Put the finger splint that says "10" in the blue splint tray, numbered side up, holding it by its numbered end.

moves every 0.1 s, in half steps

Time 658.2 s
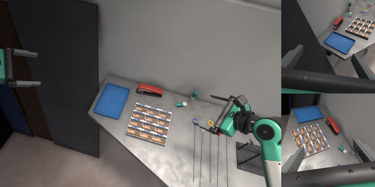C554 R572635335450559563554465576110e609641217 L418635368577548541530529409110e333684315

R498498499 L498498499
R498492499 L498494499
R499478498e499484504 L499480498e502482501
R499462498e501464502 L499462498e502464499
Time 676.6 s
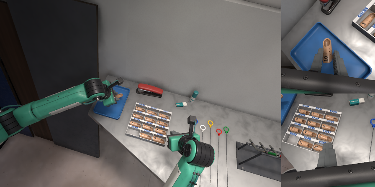C554 R554677328488577563598500519000e532708244 L489696384535582545536533412022e387676330

L476526541517482502500
L484524527511488501500e492498500
L492516510e495494503
Le497494503
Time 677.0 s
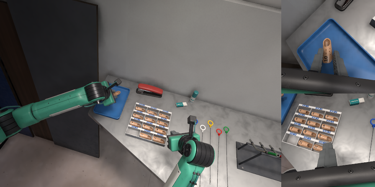C554 R554677328488577563598500519000e532708244 L486700390531579553542539418022e385677329

hold
hold
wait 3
R499500498 L499496496
hold
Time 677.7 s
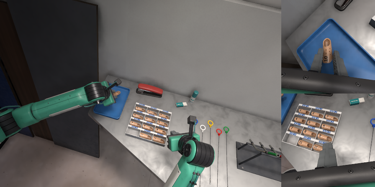C554 R554677328488577563598500519000e532708244 L486700389531579553541539418022e385677329

hold
hold
L498502499
L498506499
L499510498
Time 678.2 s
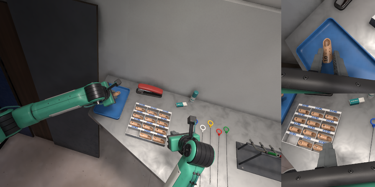C554 R554677328488577563598500519000e532708244 L486701389531579553541539418022e385677329

L499510498
L499510498
L498510499
L498512499
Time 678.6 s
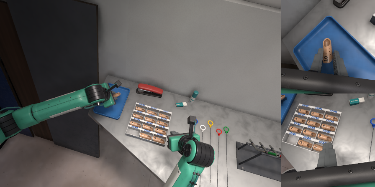C554 R554677328488577563598500519000e532708244 L486704389531579553541539418022e384678328

L498510499
L499510498
L499508498
L499498498
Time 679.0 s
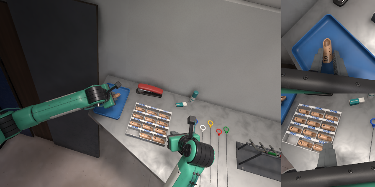C554 R554677328488577563598500519000e532708244 L486705389531579553542539418022e384678328

hold
hold
hold
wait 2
L499498498500500500510
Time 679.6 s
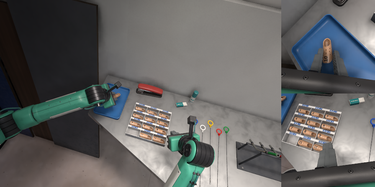C554 R554677328488577563598500519000e532708244 L486705389531579553541539418022e384678328

L499496498500500500505
hold
hold
L498498499502500499503
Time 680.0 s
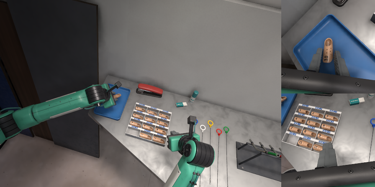C554 R554677328488577563598500519000e532708244 L486705389531579553541539418028e385678328

L498496499
L497494497
L496488493
L494482491500500500507
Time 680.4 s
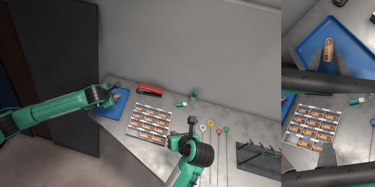C554 R554677328488577563598500519000e532708244 L486703388531579553541539418037e384678328

L490472484
L486456477500500500506
L482438472
L479420468500500500505
